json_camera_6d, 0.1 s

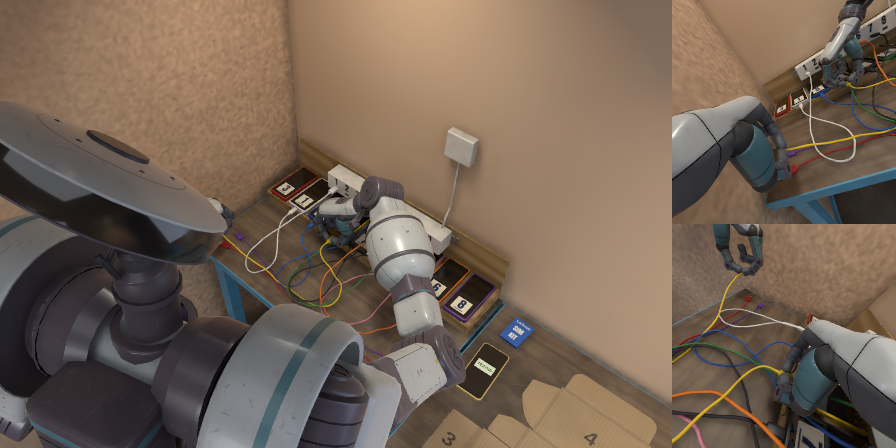R -13 44 1530, -11 74 67, -74 -50 44, 0, tips 27 45 134, 27 70 137, 9 56 79. L -304 27 1491, 22 49 84, -54 78 -32, 0, tips 24 -47 132, 28 -66 135, 9 -55 85. Base. Camera 1177, -1 -69 -72
{"right": {"position": [-0.013, 0.044, 1.530], "rotation": [-0.659, 0.448, -0.604, -0.744, -0.504, 0.438], "gripper": 0.000, "thumb": [0.027, 0.045, 0.134], "index": [0.027, 0.070, 0.137], "middle": [0.009, 0.056, 0.079]}, "left": {"position": [-0.304, 0.027, 1.491], "rotation": [0.815, 0.383, -0.435, -0.536, 0.782, -0.317], "gripper": 0.000, "thumb": [0.024, -0.047, 0.132], "index": [0.028, -0.066, 0.135], "middle": [0.009, -0.055, 0.085]}, "base": [0.000, 0.000, 0.000]}

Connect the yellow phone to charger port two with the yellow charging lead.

{"right": {"position": [-0.014, 0.042, 1.533], "rotation": [-0.659, 0.448, -0.604, -0.744, -0.504, 0.438], "gripper": 0.000, "thumb": [0.028, 0.069, 0.119], "index": [0.032, 0.046, 0.120], "middle": [0.009, 0.056, 0.079]}, "left": {"position": [-0.304, 0.027, 1.491], "rotation": [0.815, 0.383, -0.435, -0.536, 0.782, -0.317], "gripper": 0.000, "thumb": [0.024, -0.049, 0.131], "index": [0.028, -0.063, 0.133], "middle": [0.009, -0.055, 0.086]}, "base": [0.000, 0.000, 0.000]}
